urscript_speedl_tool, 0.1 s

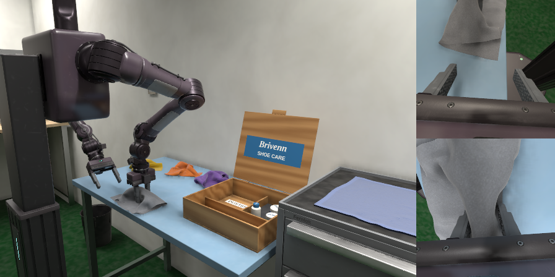R -278 506 1164, 0 100 0, 69 0 72, 38. L -450 474 1263, 53 67 -52, -69 0 -72, 90. Base. Camera 523, 0 21 98, 100 0 0

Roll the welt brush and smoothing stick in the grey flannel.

speedl(in_tool([-0.001, -0.015, -0.006, 0.00, 0.00, 0.00]), a=5) # right
rq_move(190) # right
speedl(in_tool([0.000, 0.000, 0.000, 0.00, 0.00, 0.00]), a=5) # left
rq_move(47) # left
set_base([0.000, 0.000, 0.00])
